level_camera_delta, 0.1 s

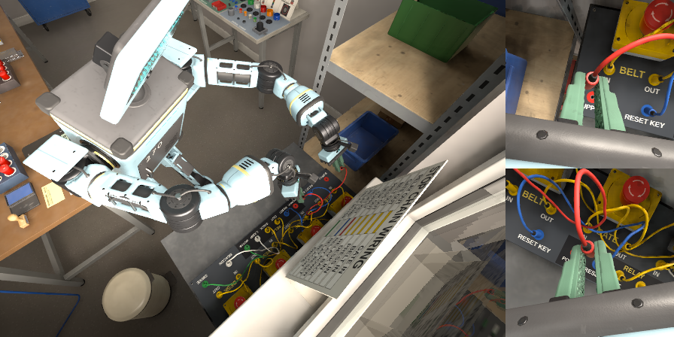R 163 789 332, 43 88 -19, -20 -11 -97, 12. L 338 815 473, 45 86 -25, -73 19 -66, 12. Base. Camera 983, -1 87 50, 100 1 0

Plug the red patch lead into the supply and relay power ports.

R515537509502507487488 L495533506485489499488 B500500500
